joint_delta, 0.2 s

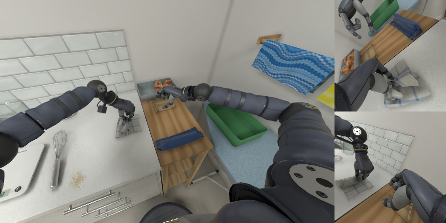R joints 62 64 -69 113 63 -26 37, 567 -154 1042, 23 49 -84, 84 34 42, 26, tips 15 18 124, 15 75 125, 6 44 74, -10 40 66, -22 39 59. L joints 82 21 -88 69 105 -66 -49, 585 28 957, 1 14 -99, 4 99 14, 0, tips 14 -35 125, 17 -49 125, 7 -45 63, -10 -43 56, -22 -41 51. Torso joints 730. Base. Head -20 46. Camera 126 -28 1443, 66 -24 -72, -34 -94 0

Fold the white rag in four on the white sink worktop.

R500500500500499500501499t500500500i500500500m500499500l501500500 L494493499496495506501500t504475490i504523488m500500500r500500500l500500500
